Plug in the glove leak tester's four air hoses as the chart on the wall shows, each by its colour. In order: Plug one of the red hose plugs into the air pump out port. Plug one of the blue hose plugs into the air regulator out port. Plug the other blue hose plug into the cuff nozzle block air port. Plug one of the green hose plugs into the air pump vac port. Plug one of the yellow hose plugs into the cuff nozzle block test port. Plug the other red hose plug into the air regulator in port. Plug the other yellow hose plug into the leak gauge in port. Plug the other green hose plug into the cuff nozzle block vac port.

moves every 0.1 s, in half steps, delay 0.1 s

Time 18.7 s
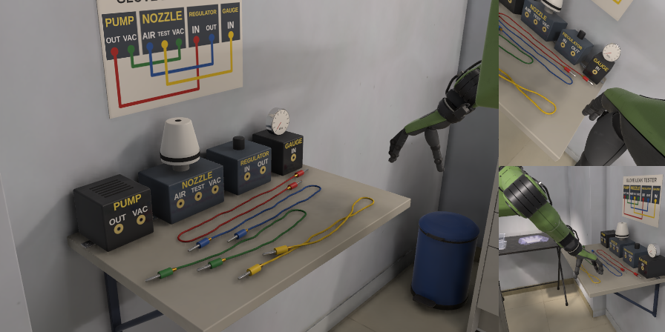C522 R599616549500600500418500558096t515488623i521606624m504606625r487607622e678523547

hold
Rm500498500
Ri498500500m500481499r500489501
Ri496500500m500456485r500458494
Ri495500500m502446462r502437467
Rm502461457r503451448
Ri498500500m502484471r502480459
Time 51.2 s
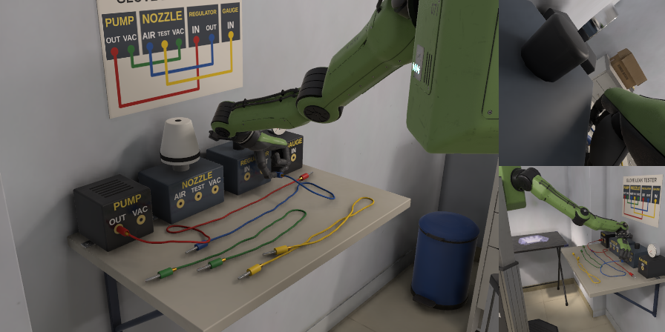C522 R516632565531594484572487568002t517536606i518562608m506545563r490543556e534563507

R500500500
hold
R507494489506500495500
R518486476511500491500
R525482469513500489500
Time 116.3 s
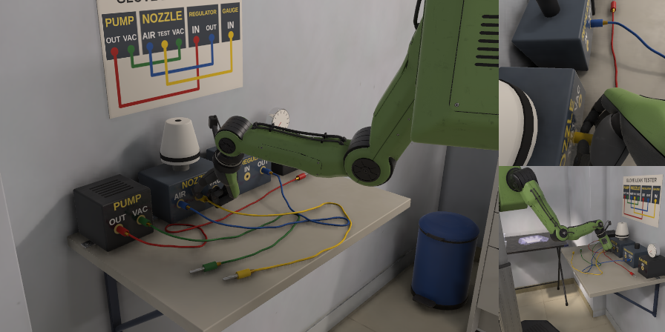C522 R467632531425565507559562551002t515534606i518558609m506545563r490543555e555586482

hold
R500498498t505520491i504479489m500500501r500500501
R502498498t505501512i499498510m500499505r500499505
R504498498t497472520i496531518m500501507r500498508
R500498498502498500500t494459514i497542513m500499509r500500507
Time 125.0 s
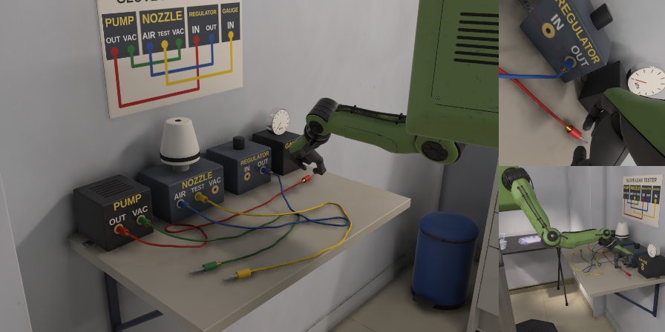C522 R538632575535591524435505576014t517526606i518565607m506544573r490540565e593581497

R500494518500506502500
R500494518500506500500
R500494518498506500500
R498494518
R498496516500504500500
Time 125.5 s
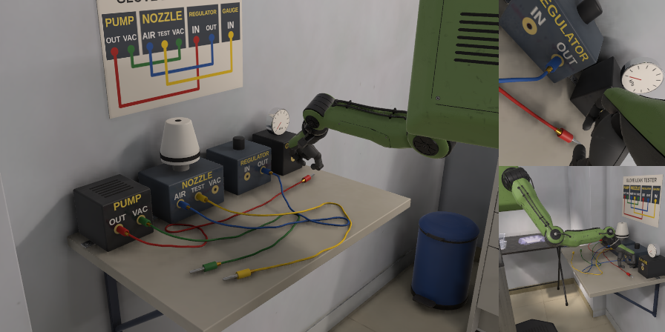C522 R538631579535591521439505579014t518527607i518567608m506544574r490540566e589579500

R499496510
R500498504
hold
hold
R498518498504490498500
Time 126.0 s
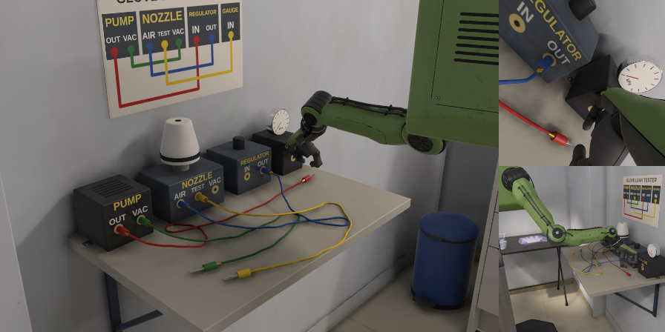C522 R538630582536591520441505580014t518527607i518567608m506544574r490540566e588578502

R498536498505478493500
R500548496507472491500
R500544498509472491500
R500538496507476493500
R500526498506482495500
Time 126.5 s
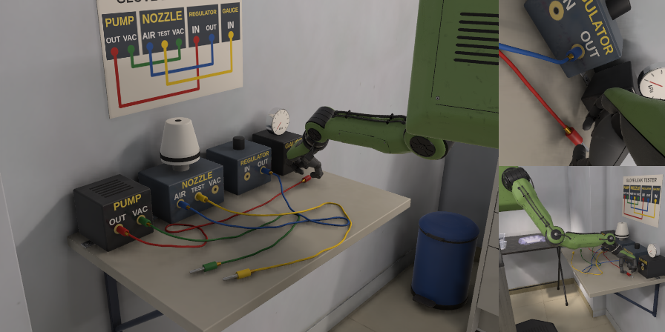C522 R538639582536588532426506567014t518527607i518567608m506544574r490540566e588580499

R498514498
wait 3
Ri499501500
hold
R502502500
hold
hold
Rt500505499i501496500
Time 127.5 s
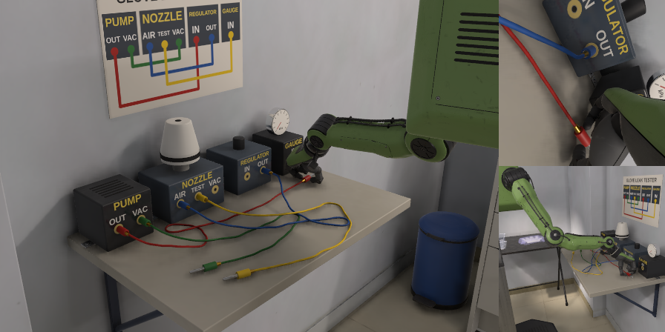C522 R537642582535587536423505563014t518527607i517568607m506544574r490540566e588581498

hold
Rt500504500i501495501
R500502500i500496500
Rt500501500i500496500
Rt500502500i500495500
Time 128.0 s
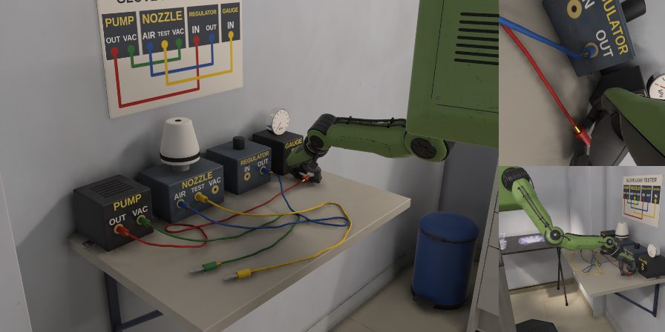C522 R537642582535587536423505563006t518532607i518562607m506544574r490540566e588581498

Rt500503500
Rt500499499i500500501
R502502500500500498500t501503497i501497498m500500499r500500498
Rt501508496i502493496m500500497r500500497
Rt501511495i502490494r500500497
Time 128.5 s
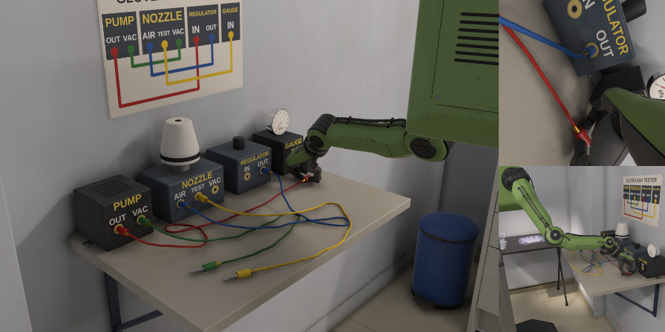C522 R537642582535587535423506563004t518533605i519559607m506544574r490540565e588581498

Ri501491495m500500497r500500497
Rt501510496i502489495m500500497r500500497
Rt501508497i502491496m500500497r500500497
Rt501509496i502490495m500500497r500500497
Rt501510495i501489494m500500497r500501497
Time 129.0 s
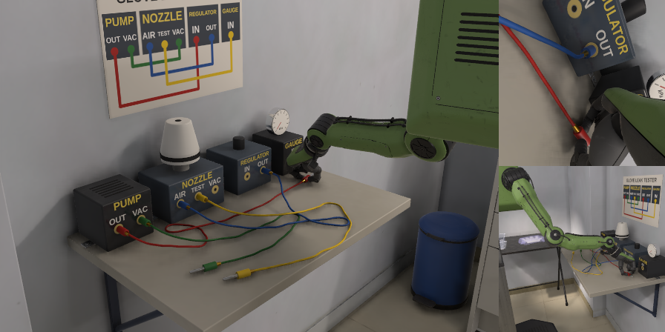C522 R538642582535587536423505563002t518534606i519559607m506544569r490540560e588581498

Rt500511495m500500497r500501497
R502492496502498498500m500500497
R503472492503494494500
R500454486504486485500t501509496i502490495m500501498r500501499
R496452478506476477500t501505498i501493497m500501498
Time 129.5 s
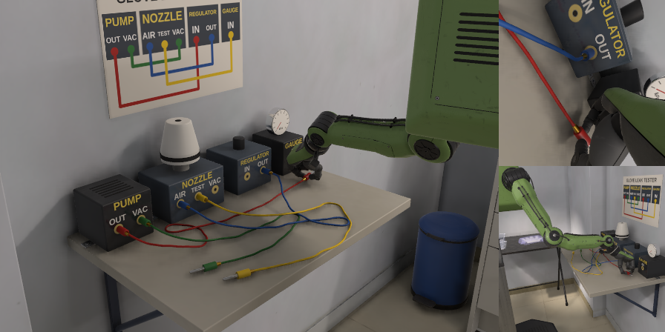C522 R538637580538584539420508560003t518534606i519559608m507544564r490542557e591581498

R489460471505468471500t500504498i500494497r500501499
R480464466505464469500
R474472463503462468500i501495497r500501500
R470480461501460468500
R465486459499460468500
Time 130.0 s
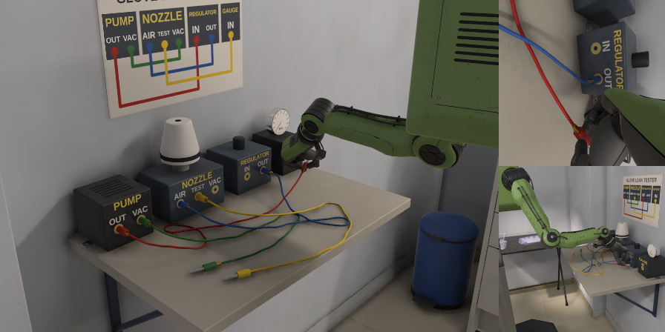C522 R533628572544571555410530533003t518534606i518559608m507545562r490543556e590583494

R463492460497460468500
R464496462497460470500
R462500462495458470500
R462504462495458470500
R462504464495458472500
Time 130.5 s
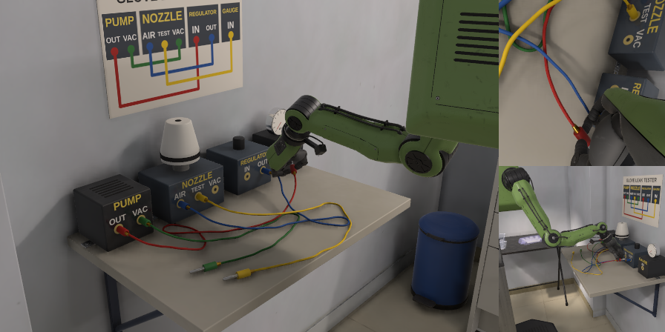C522 R524627563539562568416554498003t518534606i518559608m507545562r490543556e582586489

R462504466495458474500
R460506468493456475500
R459508472493456475500
R455510477493456475500
R456512485493458477500t500507497i501493497
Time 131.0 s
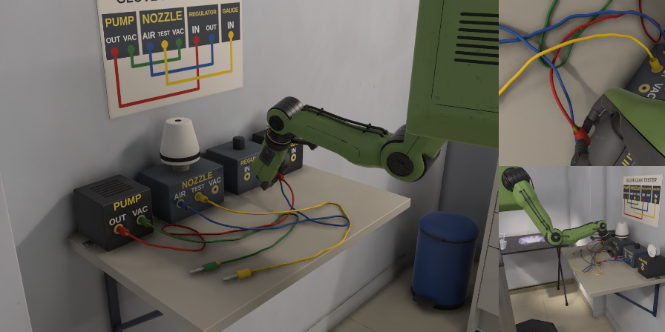C522 R514628556526559577434569469003t518534606i518559608m507545562r490543556e574586486

R457514493494460479500i502492496
R462514504496468484500t501509496i502491495
R467514512497480492500t501510496i502490495
R477510513498492496500t501509496i501491495
Rt500505498i500494497
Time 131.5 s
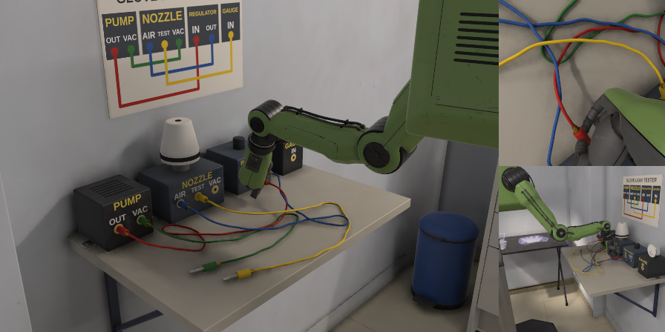C522 R504632557513559580455575451003t518534606i519559608m507545562r490543556e563582487

Rt501505498
hold
R500500498
hold
R500502502
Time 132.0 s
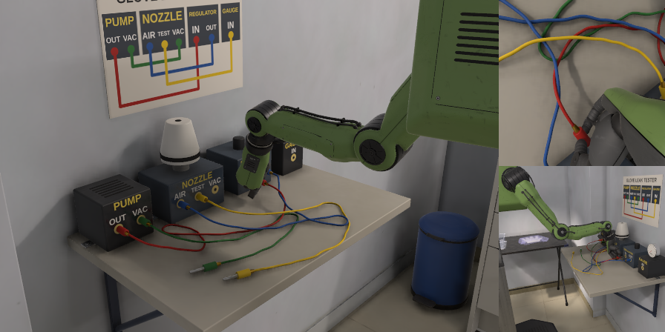C522 R504632557513560579456575451003t518534606i518559608m507545562r490543556e561581488

R498502504
R497500506
R493498509
R491498509
hold
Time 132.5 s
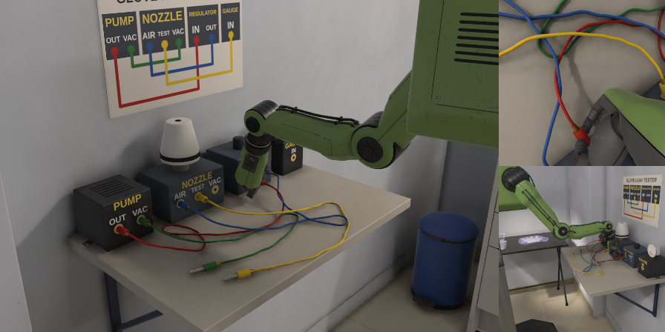C522 R503632559513560579456575451003t518534606i518559608m507545562r490543556e560580489

hold
R498500500
hold
hold
R496498500506494503500t500506497i501493496
R494496501511488507500t500510495i502490494m500500501
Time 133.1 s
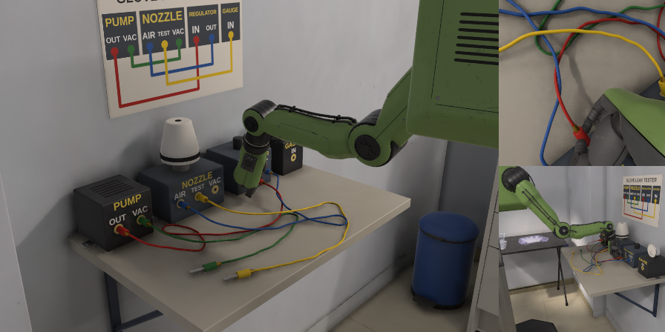C522 R502632559512560579456575451003t518534606i518559608m507545562r490543556e559580489

R496498500517480506500
R496498502521474506500t500511495i502489494
R496498502523470506500
R494498503523470504500
R494500505524468501500t501512494i503488493m500500499
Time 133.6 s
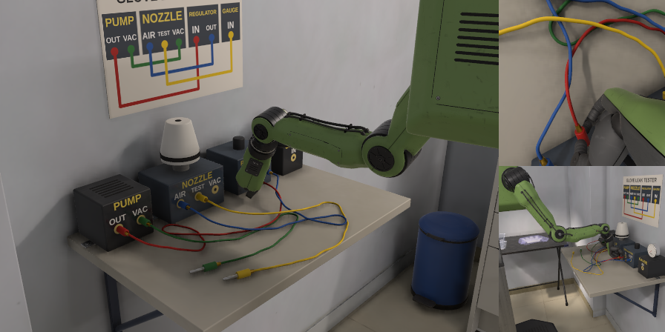C522 R500632560492546588461580455003t518534606i518559608m506545563r490543556e567585485

R493500507524470499500t501515492i503486492
R491500509514480497500t501517491i503484490
R487500511505490493500t501519489i502482489
R485496512t501522487i504481487
Rt501524485i505479486
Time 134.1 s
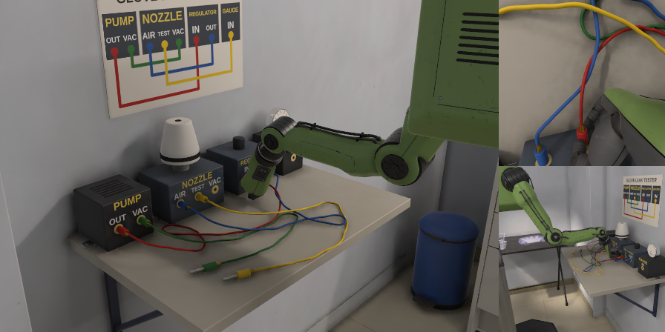C522 R498631561477536591471586459003t520533607i518558608m507545562r490543556e569586484

hold
hold
R491498509499498494500i505479485
R485498512497496490500
R484498516497496490500
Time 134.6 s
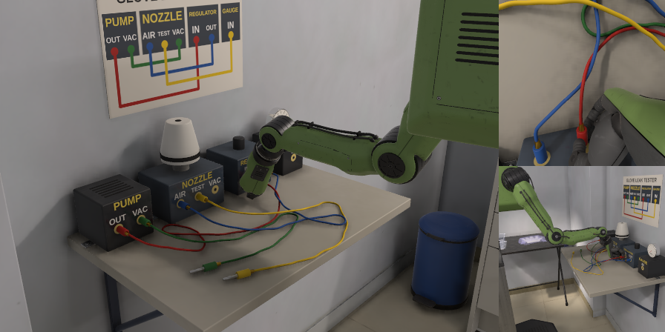C522 R498631562477537590474587458003t521534607i518559608m507545562r490543556e567585485

R482498518499496494500
R480498520
R478498520500500500500
R478498522500502504500
R480498520503504508500
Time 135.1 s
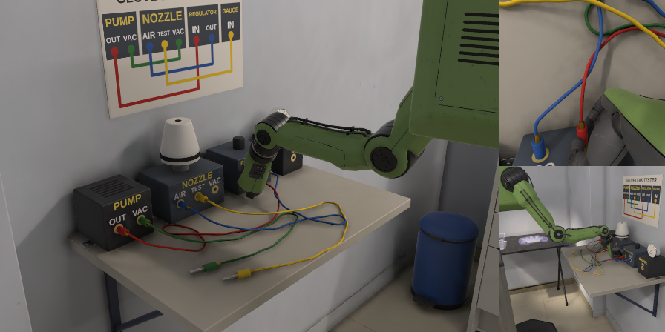C522 R497632563476539589479587456003t523534607i518558607m507545562r490543556e565584486

R487498513503504510500
R493498509503504510500
R498498502503506510500
R504496498501506510500
R504496496
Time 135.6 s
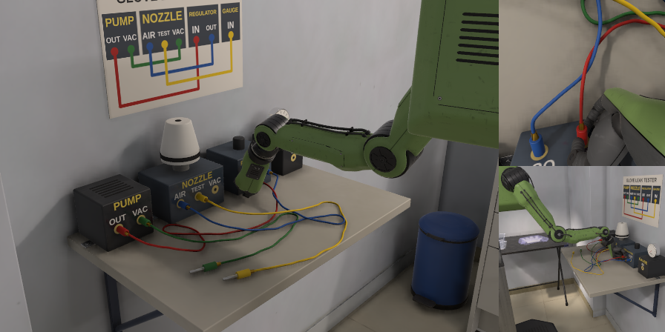C522 R495632564477536590471586459003t522534607i518558607m507545562r490543556e566584486

hold
hold
hold
R500498498
hold
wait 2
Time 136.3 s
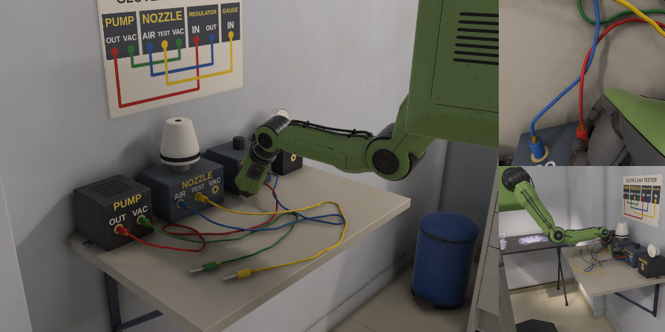C522 R496631564477535591469586459003t521534607i518559608m507545562r490543556e567585485

Rt500515491i503486492
Rt500503499i501497499
Rt500499500i500501500
Rt500497500i500503500
Rt500496501i499504500
Rt499494499i499506499m500499502r500499501
Rt498494500i499506499m500499506r500499505
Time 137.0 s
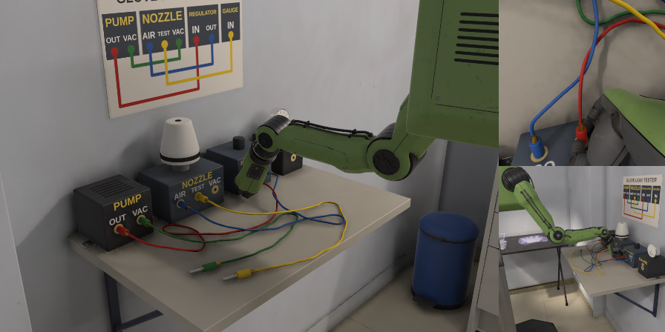C522 R496631563477535591468586459008t521530608i518563608m507545562r490543556e567585485

Rt497497500m500498507r500499505
Rt498499499m500499507r500499505
Rt498500499m500500505r500499505
Rm500501504r500499504
R502498498r500499503
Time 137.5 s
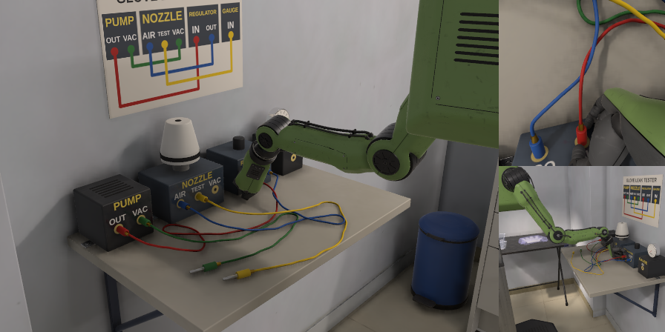C522 R496631563477535591468586459014t518526607i517568607m507543572r490541563e567585485

R501492492500500502500
R498482478496504504500
R495474470493510509500
R495474470488520515500
R497476476484530520500
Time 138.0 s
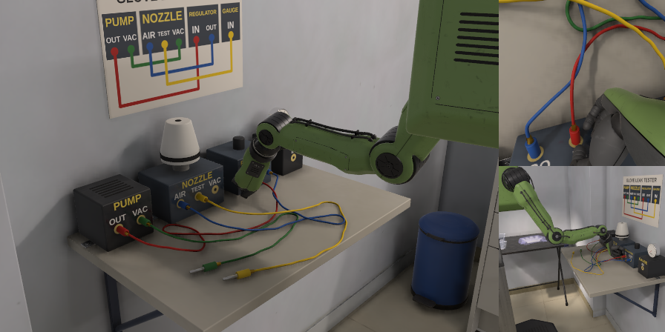C522 R496628560479536591464584458015t517526607i517568607m507544574r490540566e568586483

R502478478480538524500
R506478479479544528500
R510478481477548529500
R512476483477548529500
R514478484477548529500
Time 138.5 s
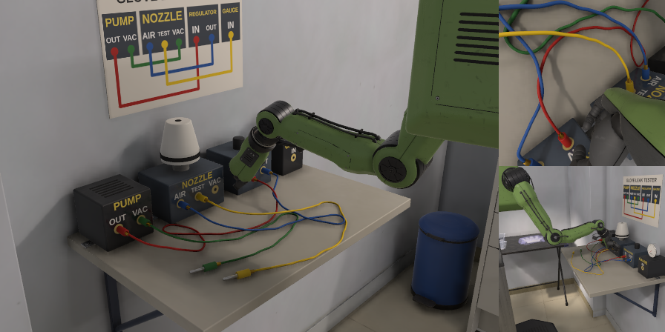C522 R497623554500550587434565463015t517526607i517568607m507544574r490540566e569587481

R519480486479550526500
R523482489479550526500
R525484491479550526500
R527486491481550526500
R527484493481550526500
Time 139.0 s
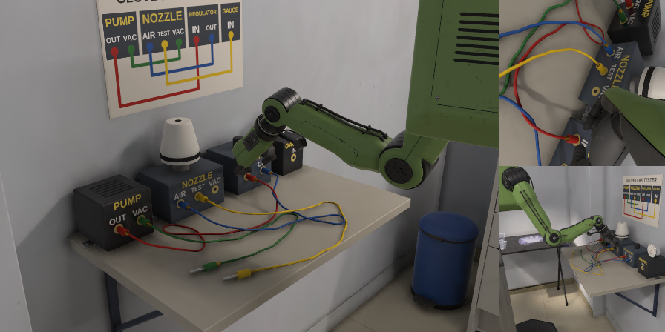C522 R503618550520568571410541487015t517526607i517568607m507544574r490540566e572588482

R527484493481552526500
R528486495483552526500
R528488495484548524500
R524488495486542522500
R522488496488536517500
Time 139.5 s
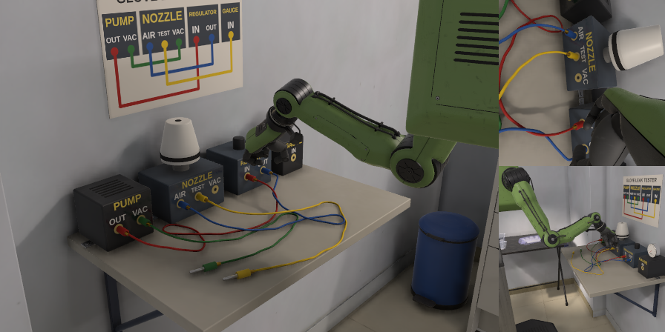C522 R510615547529583547405520524015t517526607i517568607m507544574r490540566e578588484

R518492496491528513500
R510496497
R504498500498504502500
hold
hold
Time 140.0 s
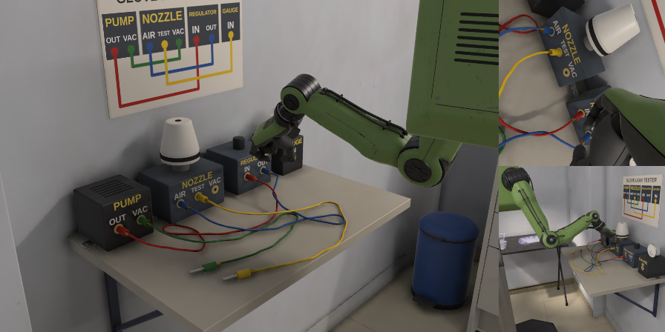C522 R514614546529589536410513542015t517526607i517568607m507544574r490540566e581588485

hold
hold
R498500500
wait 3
B497500500
B487500500
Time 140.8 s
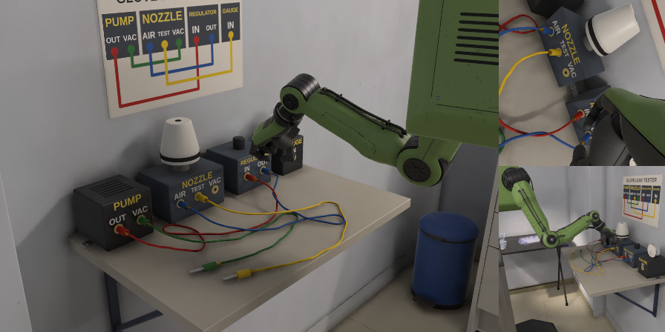C522 R514614546529589536410513542015t517526607i517568607m507544574r490540566e581588485

B471500501
B457500501
B451500501
R508494495 B456500500
B468500500
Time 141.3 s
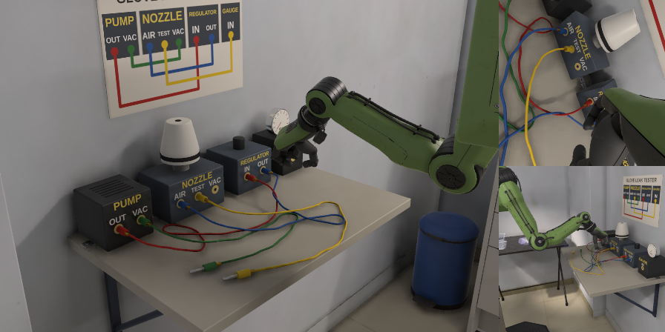C522 R531613534529589536410512541015t517526607i517568607m507544574r490540566e597588474

R492504505500500500500 B486500501
R491506507 B497500509
B502500522
R496502500 B501500538
R500496496 B500500552
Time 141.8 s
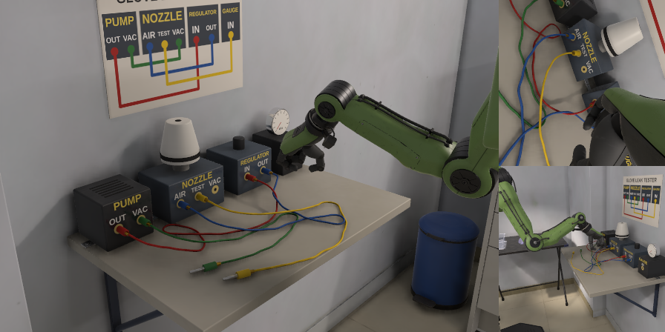C522 R525614530527589537408513536015t517526607i517568607m507544574r490540566e596588472

B500500563
R498498498 B500500571
B500500576
B500500578
R500500498 B500500575
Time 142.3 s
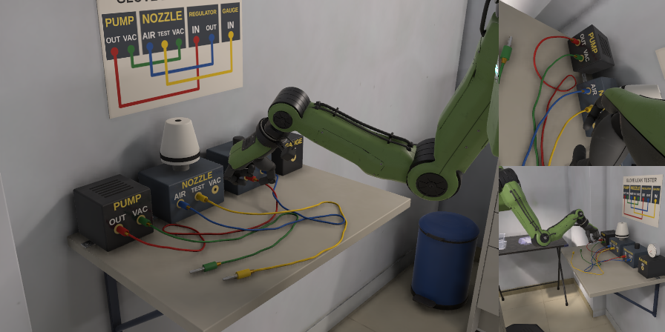C522 R496614509518589542402513515015t517526607i517568607m507544574r490540566e580588469

B500500569
B500500560
B500500550
R500500502 B500500536
R502500502 B500500521
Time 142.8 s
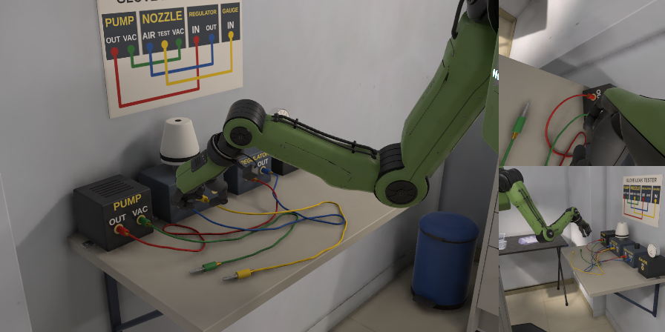C522 R472614482508589545401513492015t517526607i517568607m507544574r490540566e561588462

hold
R504500502
hold
R500500500
hold
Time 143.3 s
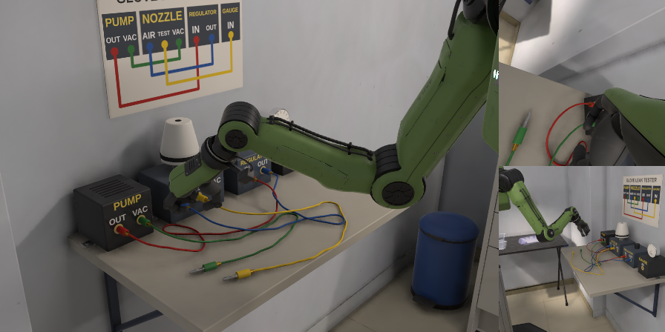C522 R471614481507589546401512491015t517526607i517568607m507544574r490540566e561588462

hold
R510504497492512505500
R522508496485524510500
R532514495479534514500
R537516492476538517500
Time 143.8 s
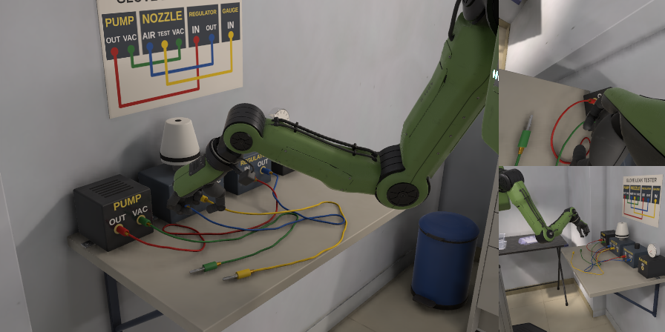C522 R474615480508592539400508501015t517526607i517568607m507544574r490540566e563589462

R541518492472542519500
R543518491470546521500
R543520491468546522500
R543520491468546522500
R545520491468544524500
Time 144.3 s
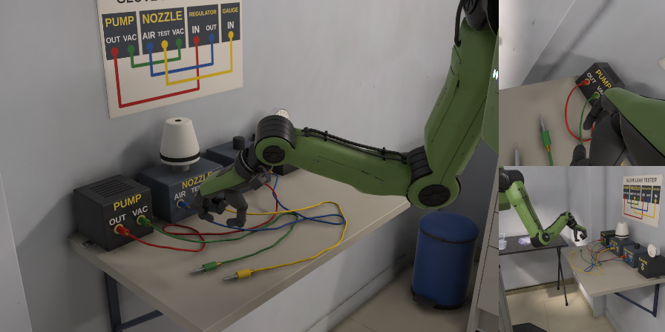C522 R484620477500599512408496539015t517526607i517568607m507544574r490540566e577590465

R545522491466544524500
R545524491464544522500
R543526491464542522500
R541526492464540520500
R537528492466538518500
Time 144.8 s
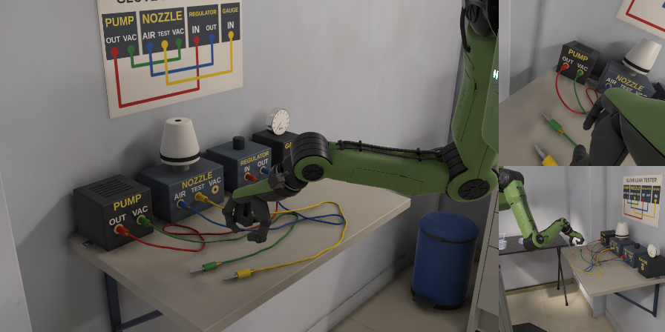C522 R495626474480597486431496572015t517526607i517568607m507544574r490540566e594589469

R531528493469532515500
R527530493473526513500
R520530496483516508500
R512530497490506503500
R506520497
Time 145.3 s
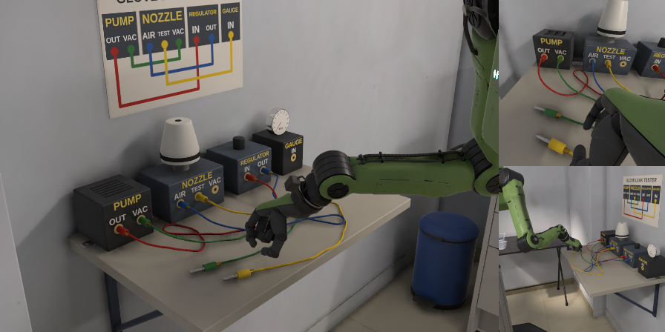C522 R501634472465589471449508585015t517526607i517568607m507544574r490540566e606586469

hold
hold
R500500500
R498502498
R483508488498500498500
R469516477
